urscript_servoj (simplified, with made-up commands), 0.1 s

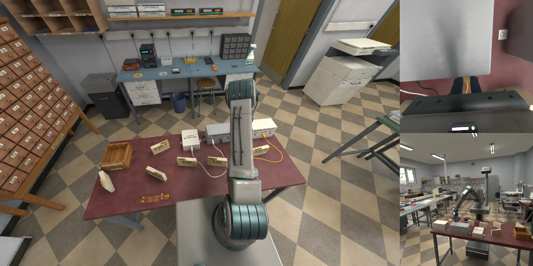R joints 9 53 -21 97 27 37 -45, 546 -218 57, -3 0 -100, 0 -100 0, 16. Torso joints 595. Base. Head -9 49. Camera 1 138 804, 65 -10 -75, -15 -99 0
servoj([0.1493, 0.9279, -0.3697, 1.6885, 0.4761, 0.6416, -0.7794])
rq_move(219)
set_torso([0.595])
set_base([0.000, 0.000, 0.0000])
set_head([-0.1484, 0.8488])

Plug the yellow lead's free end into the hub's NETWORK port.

servoj([0.1546, 0.9387, -0.3711, 1.6639, 0.4761, 0.6680, -0.7701])
rq_move(255)
set_base([0.000, 0.000, 0.0004])
